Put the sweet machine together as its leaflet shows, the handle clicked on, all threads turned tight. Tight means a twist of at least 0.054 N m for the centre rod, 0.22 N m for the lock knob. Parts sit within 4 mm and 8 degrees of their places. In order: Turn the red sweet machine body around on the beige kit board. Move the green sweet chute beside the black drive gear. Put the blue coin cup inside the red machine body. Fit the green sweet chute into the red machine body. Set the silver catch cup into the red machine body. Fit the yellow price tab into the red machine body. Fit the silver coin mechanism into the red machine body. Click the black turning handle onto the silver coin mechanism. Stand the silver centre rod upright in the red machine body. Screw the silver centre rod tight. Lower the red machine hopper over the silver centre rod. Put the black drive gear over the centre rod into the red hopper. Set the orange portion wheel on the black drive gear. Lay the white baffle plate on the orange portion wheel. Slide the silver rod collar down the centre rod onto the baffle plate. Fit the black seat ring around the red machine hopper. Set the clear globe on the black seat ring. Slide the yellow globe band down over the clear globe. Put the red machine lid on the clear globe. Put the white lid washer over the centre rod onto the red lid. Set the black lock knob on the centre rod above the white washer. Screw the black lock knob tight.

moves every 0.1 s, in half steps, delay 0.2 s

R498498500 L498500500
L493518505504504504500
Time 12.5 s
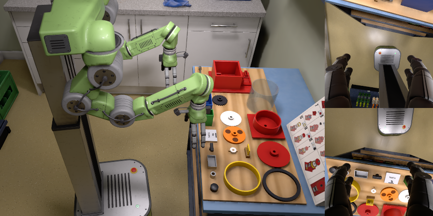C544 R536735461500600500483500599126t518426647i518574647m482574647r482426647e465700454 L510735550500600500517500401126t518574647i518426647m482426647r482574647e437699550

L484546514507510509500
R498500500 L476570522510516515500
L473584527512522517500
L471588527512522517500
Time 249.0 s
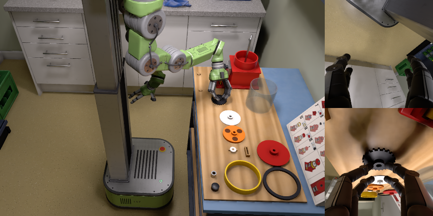C544 R576759541515585449596500528023t518481647i518521647m482518646r482483647e512688523 L468829614457587525419475447126t518574647i518426647m482426647r482574647e466704600

Rm500496500r500505500
Rm500496500r500505500
Rt500499500m500495500r500505500
Rr500505500
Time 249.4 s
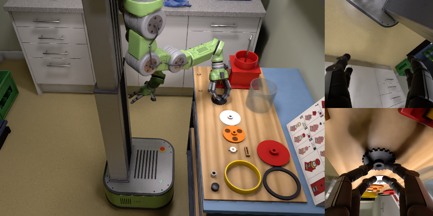C544 R577759541515585449596500528024t518480646i518521646m482514646r482489647e512688523 L468829614457587525419475447126t518574647i518426647m482426647r482574647e466704600

Rm500495500r500505500
Rm500495500r500505500
Rm500495500
Rm500495500
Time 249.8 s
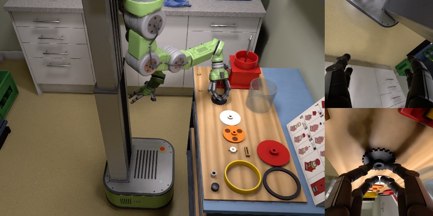C544 R577759541515585449596500528025t518480646i518521646m482509647r482494647e512688523 L468829614457587525419475447126t518574647i518426647m482426647r482574647e466704600

Rt500503499i500495499m500495497r500506497
Rt500508498i500489497m500489494r500512494
Rt500511496i500484494m500485491r500518490
hold
Rt500511497i500485495m500485493
Rt500507498i500490497m500490496r500512495
Rt500503499i500494499m500494498r500507497
Rt500504498i500492498m500492496r500509496
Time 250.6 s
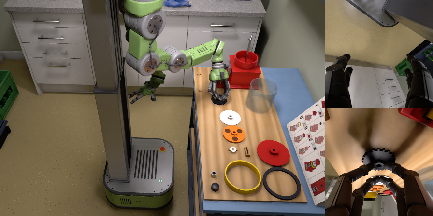C544 R577759541515585449596500528022t518482646i518519646m482507646r482495646e512688523 L468829614457587525419475447126t518574647i518426647m482426647r482574647e466704600

Rm500491496
R498492498t500506498i500490497m500490495r500511495
R498480498t500508498i500489497m500488495r500513494
R500458500t500507498i500491497m500490496r500511495
R502438502500496500500t500504499i500495499m500493498r500508497
R511418513500484500500i500494498m500493497
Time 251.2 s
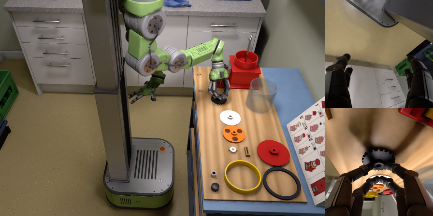C544 R576756541515585449596500528021t518482646i518519646m482507646r482496646e511687522 L468829614457587525419475447126t518574647i518426647m482426647r482574647e466704600

R518406522500468500500t500505498i500492497m500491496r500509495
R525400534500458500500t500504499i500494498m500493497r500508497
R527402538498452500500t500505498i500492497m500491496r500509495
R532402539498450500500t500507498i500491497m500489495r500511495
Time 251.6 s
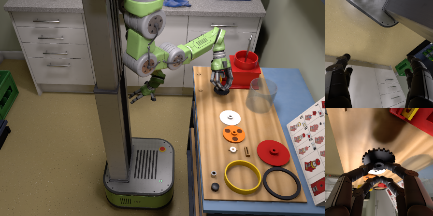C544 R580739545523585453590500543022t518481646i518519646m482507646r482496646e509682522 L468829614457587525419475447126t518574647i518426647m482426647r482574647e466704600

R531402535498450500500t500508497i500489496m500488494r500513493
R531400537500448500500t500509497i500487496m500486494r500514493e505490508 Le502500500
R529402538500448500500t500510496i500486495m500485493r500516492
R532402539500448498500i500485494m500484492
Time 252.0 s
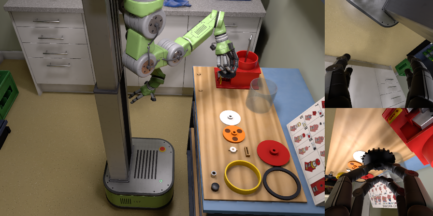C544 R587715555540585465565500576021t518482646i518519646m482507646r482496646e509679523 L468829614457587525419475447126t518574647i518426647m482426647r482574647e466704600

R534402541500450498500t500511496r500517491
R536406545500450500500
R540410547500450500500t500509497i500487496m500486494r500514493
R547418552500448500500t500505499i500492498m500491497r500509496
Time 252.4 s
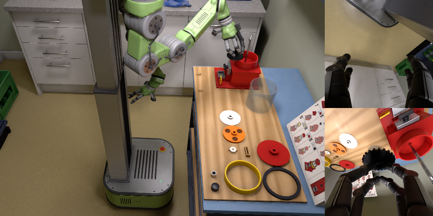C544 R594697563549585480537500593020t518482646i518518646m482507646r482496646e513674527 L468829614457587525419475447126t518574647i518426647m482426647r482574647e466704600

R551430560500448500500t500504499i500494499m500493497r500508497
R558454569502448500500i500493498m500492497
R563478575502452500500t500506498i500491497m500490496r500511495
R554500563502464498500t500508497i500489496m500488494r500513494
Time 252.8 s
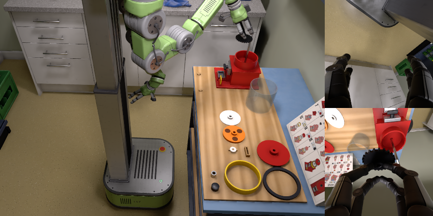C544 R604681576553585499501501600022t518481646i518519646m482507647r482495647e523666533 L468829614457587525419475447126t518574647i518426647m482426647r482574647e466704600

R538514547502478498500t500509497i500487496m500486494r500514493
R518518522t500510496i500486495m500485493r500515492
R503514506t500511496i500484494m500483492r500517491
R496512496t500509497i500487495m500486493r500515493
